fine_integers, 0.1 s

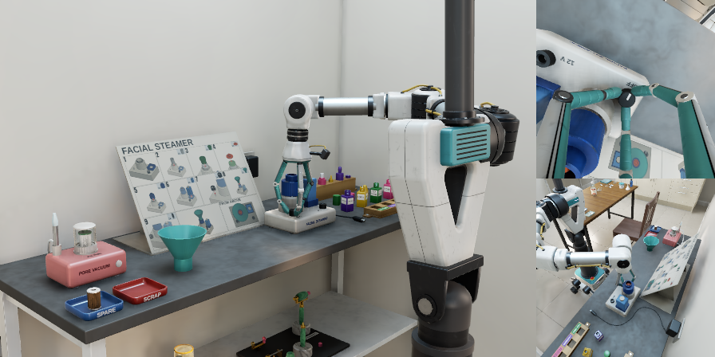R 614 -185 64, 1 2 -100, 0 100 2, 20, tips 0 -13 199, 14 8 199, -17 10 199. Camera -630 1039 533, 73 -65 -21, -67 -74 0
61401,-18492,6358,73,31331,316,1971,0,-1318,19889,1355,823,19946,-1692,1016,19943

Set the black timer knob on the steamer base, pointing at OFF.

61428,-18515,6335,143,31333,323,490,0,-868,19789,505,473,19696,-842,566,19693
